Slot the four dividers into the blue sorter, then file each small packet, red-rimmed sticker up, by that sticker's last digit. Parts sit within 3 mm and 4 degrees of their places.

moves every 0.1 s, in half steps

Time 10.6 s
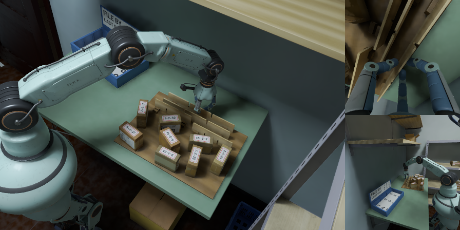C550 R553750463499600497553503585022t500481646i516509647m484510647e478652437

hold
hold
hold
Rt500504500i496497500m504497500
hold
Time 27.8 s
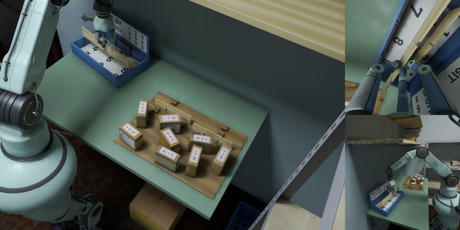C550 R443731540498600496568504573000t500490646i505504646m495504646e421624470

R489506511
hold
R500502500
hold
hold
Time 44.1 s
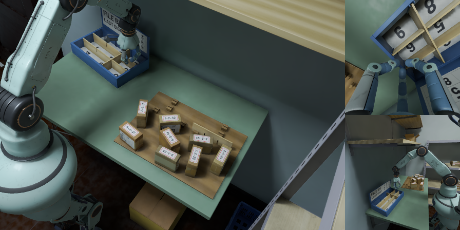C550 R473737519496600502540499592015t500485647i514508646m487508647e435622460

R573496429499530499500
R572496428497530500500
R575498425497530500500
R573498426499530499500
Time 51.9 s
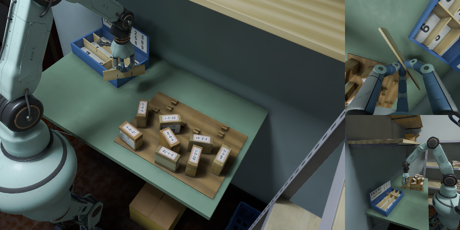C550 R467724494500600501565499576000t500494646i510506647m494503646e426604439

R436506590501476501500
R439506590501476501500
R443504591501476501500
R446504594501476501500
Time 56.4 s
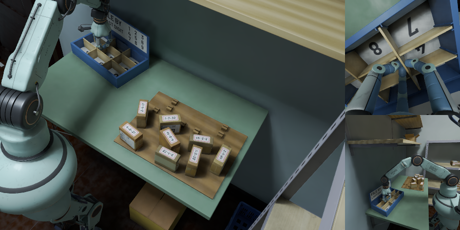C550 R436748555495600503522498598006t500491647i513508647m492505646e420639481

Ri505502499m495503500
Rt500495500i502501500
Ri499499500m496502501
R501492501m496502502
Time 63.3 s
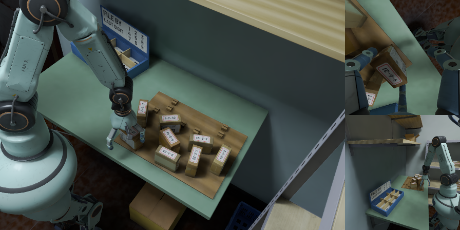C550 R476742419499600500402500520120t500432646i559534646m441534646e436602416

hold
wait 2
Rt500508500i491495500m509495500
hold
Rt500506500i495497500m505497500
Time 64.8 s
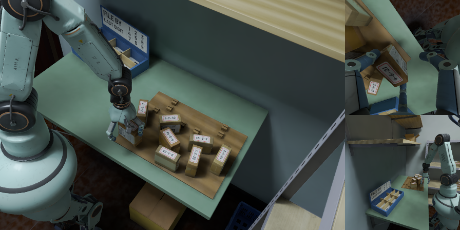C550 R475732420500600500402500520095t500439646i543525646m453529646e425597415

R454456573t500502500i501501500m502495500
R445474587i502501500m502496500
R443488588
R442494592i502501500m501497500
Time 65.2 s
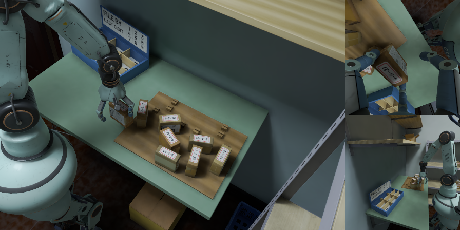C550 R464725438500600499402501520097t500438646i544525646m452529646e413595416

R445498595
R448498598
R450498598504502501500
R452498600t500502500
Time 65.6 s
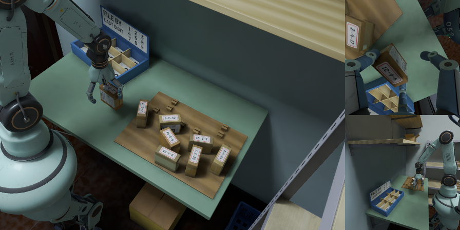C550 R453725459501600499402501521098t500438646i545526646m451529646e412595420

R455498600
R457498603501500501500m502498500
R460498605t500502501
R464498604
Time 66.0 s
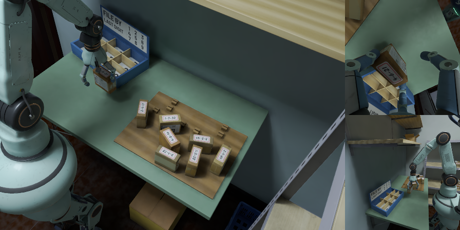C550 R443724481501600499402501521098t500438646i545526646m451529646e413597429

R467498610501502501500
R470498610
R471498608
R476498607
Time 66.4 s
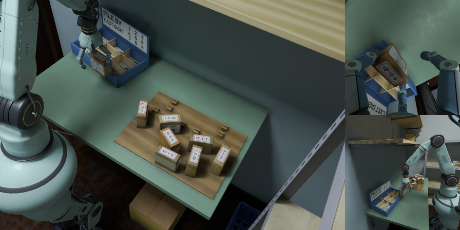C550 R436723504501600499402501522098t500438647i545526646m452529646e414603443

R480496609
R483496609
R486498609
R487498607
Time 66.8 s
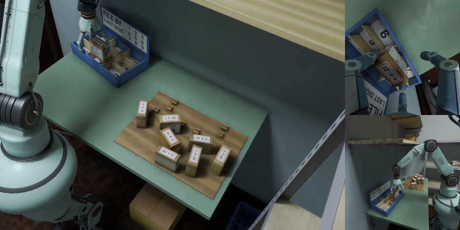C550 R432723528500600499402501522098t500438647i545526646m452529646e414612458

R491496609
R494496609503502500500
R495498610
R498498607
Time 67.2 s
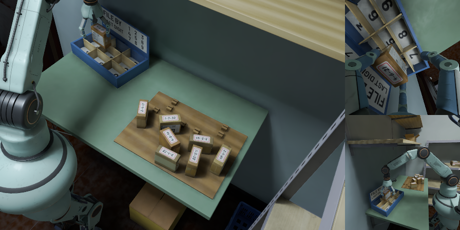C550 R431722552500600499403501523098t500438647i545526646m452529646e414626473

R500500600
R500504583
R500508558
R499510534
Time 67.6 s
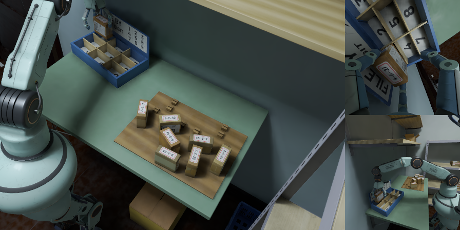C550 R431724569500600499403501523098t500438647i545526646m452529646e415645485

R500508517
hold
hold
hold
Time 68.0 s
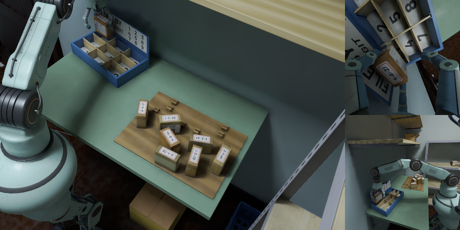C550 R431725571500600499403500523098t500438647i545526646m452529646e415648487

hold
hold
R499510501500502500500
R497526503500506500500
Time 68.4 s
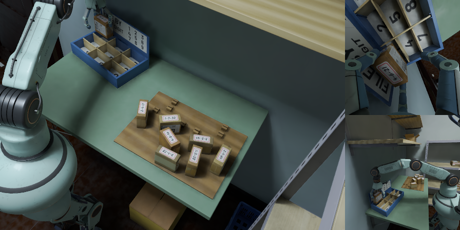C550 R431725572500600500403500523098t500438647i545526646m452529646e415648487

R496546504
R497560503501504499500
R500558500
R500546500
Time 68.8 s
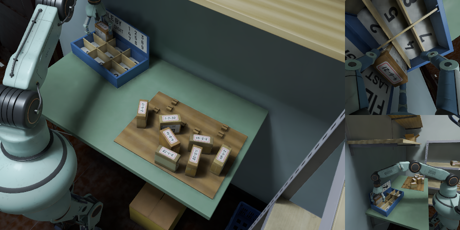C550 R430737572501600500404501526098t500438647i545526646m452529646e414653489

R500530500
R500518500
R500506500
hold
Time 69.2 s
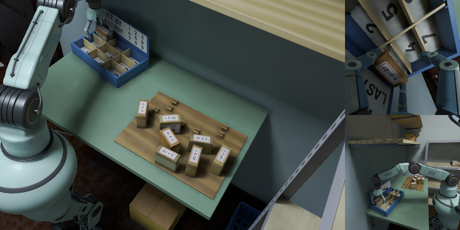C550 R430742572501600500404501526098t500438647i545526646m452529646e415654490

hold
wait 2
R500502500499500501500t500501500m501499500
Rt500501500m501500500
R501500499500500500500t500498500i502501500m498501500
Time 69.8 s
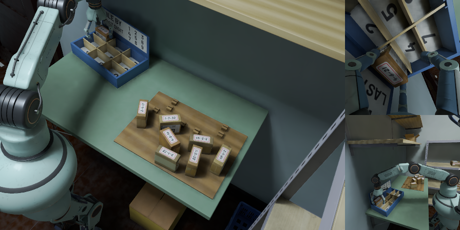C550 R430742572500600499404501526098t500438647i545526646m451530646e415655490

Rt500495500i504502500m496502500
Rt500490499i513507500m490504500
Rt500494500i512507500m491504500
Rt500499500m494502500
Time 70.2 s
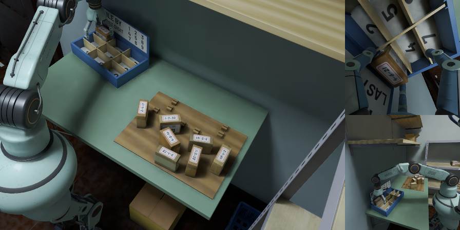C550 R430742572501600500404501526119t500429646i556532647m443534647e415655490

hold
Rt500502500
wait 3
R500494500
R499482501
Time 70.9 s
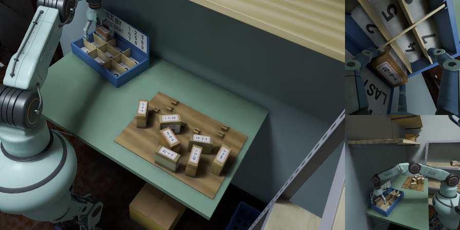C550 R430741572501600500404501526119t500432647i558533647m442534647e415654489

R503460497
R507438490
R520440466501504499500
R539458437500508500500
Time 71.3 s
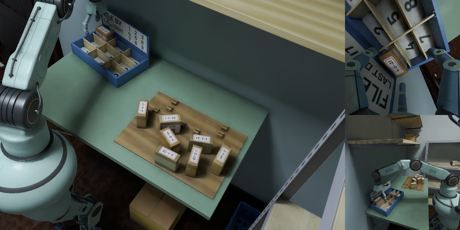C550 R432730569501600500404501528119t500432647i558533647m442534647e415645486

R554476417500510500500
R559486409500514500500
R558490408499518501500
R558494410497518500500
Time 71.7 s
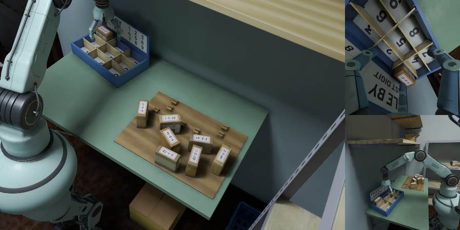C550 R444727550500600501407500537119t500432647i558533647m442534647e421628473

R558496413499518499500
R558496410499518499500
R559496409500516500500
R557496412499516501500
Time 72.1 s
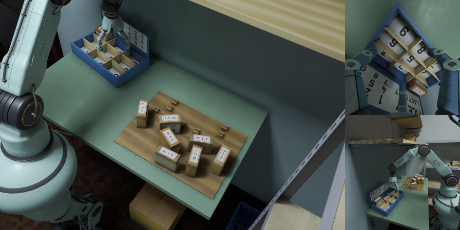C550 R457726531501600501413500549119t500432647i558533647m442534647e425618461

R557498412497518500500
R558498413499518499500
R558496413499516499500
R557496412499516499500
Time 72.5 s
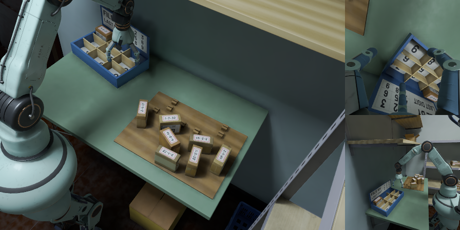C550 R468725513501600501419500559119t500432647i558533647m442534647e429612451

R557498412499518501500
R558498410499518501500
R558496413499516499500
R559496412499518499500
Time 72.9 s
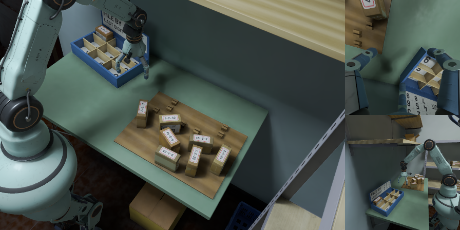C550 R482724492500600500428500570119t500432647i558533647m442534647e433608442

R558496410499518499500
R558498410499518499500
R558498413499516499500
R558496413499516499500
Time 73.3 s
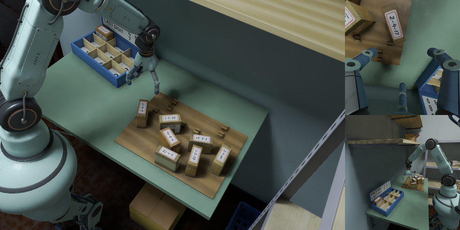C550 R494724474501600500437500578119t500432647i558533647m442534647e437607434

R558496413499518501500
R558496410499518501500
R559498412499518499500
R558498410499516499500
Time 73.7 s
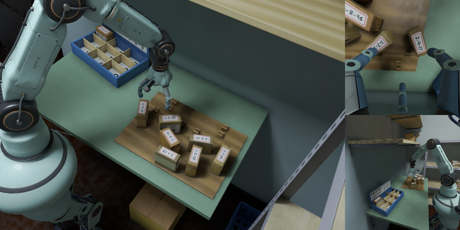C550 R508723452500600500450500586119t500432647i558533647m442534647e442607427

R557498412499516499500
R558496413499518499500
R557496415499518499500
R559496412499518499500
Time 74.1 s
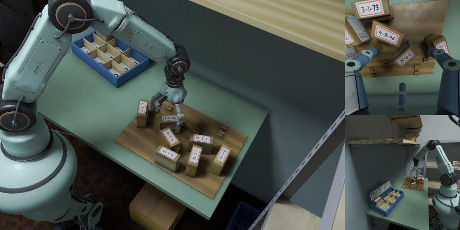C550 R520722433500600500461500592119t500432647i558533647m442534647e449610420

R559496412499518499500
R559498412499516501500
R558498413500516500500
R555498416499514499500
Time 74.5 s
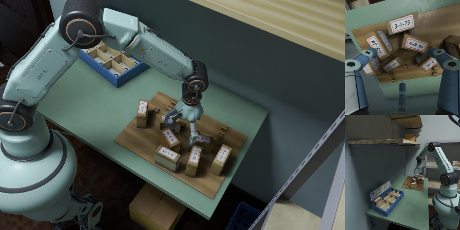C550 R533721413500600500474500596119t500432647i558533647m442534647e458615412

R549496424499510499500
R542498437499506499500
R530498454
R519498471
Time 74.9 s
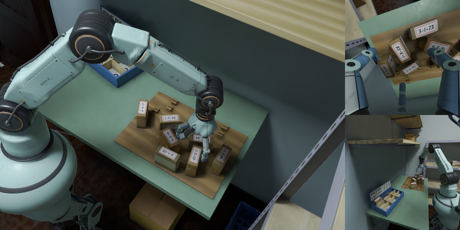C550 R542721400500600500479500598119t500432647i558533647m442534647e464620406

R510498485
hold
hold
hold
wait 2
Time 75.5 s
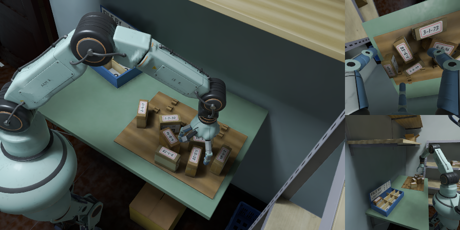C550 R544721397500600499479501598119t500432647i558533647m442534647e465620405

R500506500t500512500i489494500m510494500
R500510500
R500512500t500511500i490494500m510494500
R500512500t500505500i490494500m510494500
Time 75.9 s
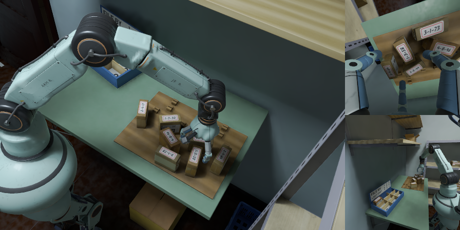C550 R544722397500600499479501598097t500443647i548528647m451528647e465621405

R500514500t500503500i490494500m511494500
R500514500t500504500i491495500m510494500
R501514499t500507500i496497500m504498500
R500514500500502500500t500509500i497498500m503498500
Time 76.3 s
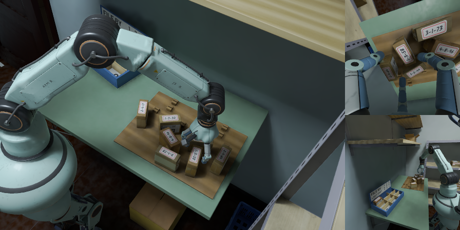C550 R544726397500600499478501598078t500449647i539522647m461522647e466622405

R500514500t500501500
R500514500t500504500i492495499m509495499
R500514500t500504500i499500500m501500500
R500514500t500507499i494497499m506497499
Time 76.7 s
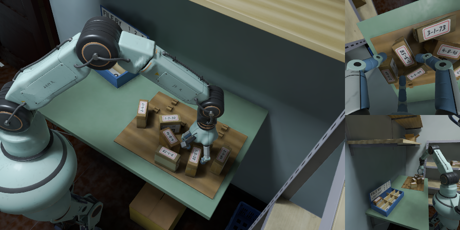C550 R544728397500600499479501598068t500453647i535520646m466520646e467623405

R500512500t500503500i503502500m497502500
R500512500
R500516500
R500520500
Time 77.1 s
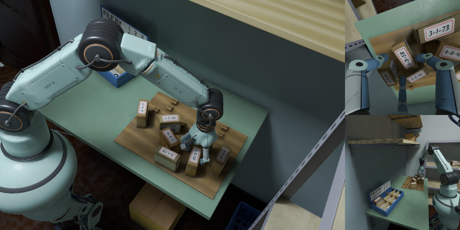C550 R544732397500600499479501598068t500457647i536521646m464521646e468624405

R500532500
R500542500
R501536499
R501522499
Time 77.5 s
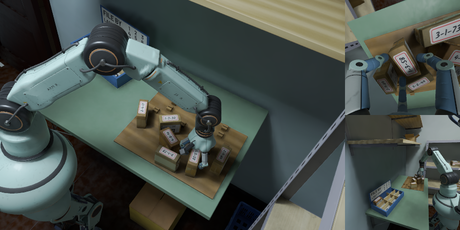C550 R544739397500600499479501598069t500457647i537521646m464521646e471628404

R500512500
hold
hold
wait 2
Rt500512500i490494500m510494500
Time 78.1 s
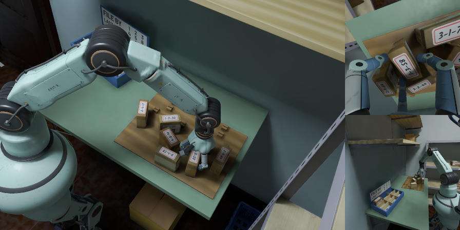C550 R544741397500600499479501598069t500458647i537521646m464521646e472628404

hold
Rt500504500i497498500m503498500
Rt500503499i495497499m504498499
Rt500506498i491495498m507496498
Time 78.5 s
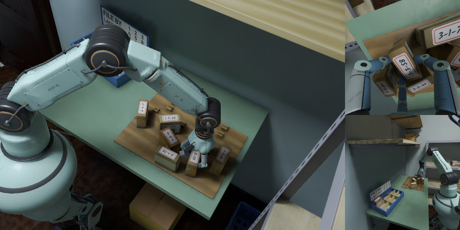C550 R544741397500600499479501598053t500466647i530518646m470517646e472628404

Ri490494497m509495497
R500494500t500508498i489494497m510495497
R500484500i489493497m509497498
R500468500m507499499
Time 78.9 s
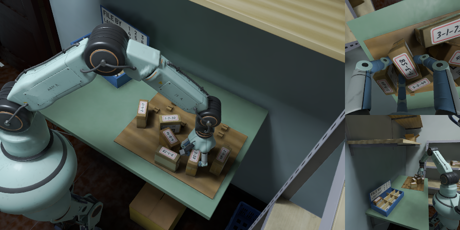C550 R544738397500600499479501598047t500469646i529517646m474513645e471628404

R499448501m507499499
R494426506500496500500
R489408511500490500500
R476406526500486500500i490493497m508500498
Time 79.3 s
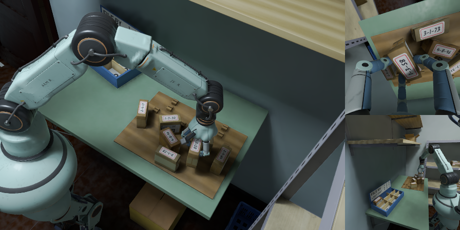C550 R543724398501600499476501597047t500470646i529517647m474514646e465621405

R457416545500482500500
R441440560500480503500
R428468572500480503500
R425492578500480500500
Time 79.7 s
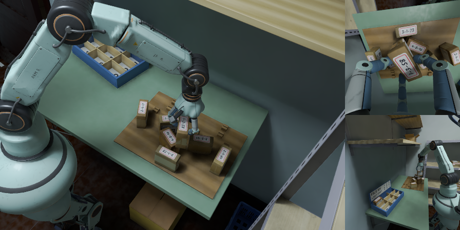C550 R529711413501600499461501592047t500470646i530517647m474514646e452610411

R424502579500480500500i489494497m507497498
R425506581501480501500
R427508579501480501500
R428508581500480503500
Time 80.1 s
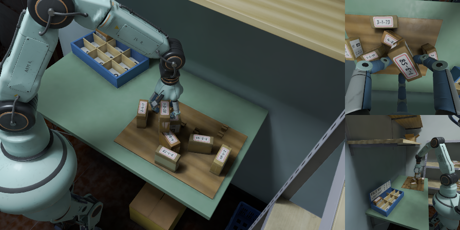C550 R513712430501600499447501585047t500470646i530517647m474513646e440603417

R427506582500480503500
R428506584501480501500
R427506585501480501500
R429506585501480501500
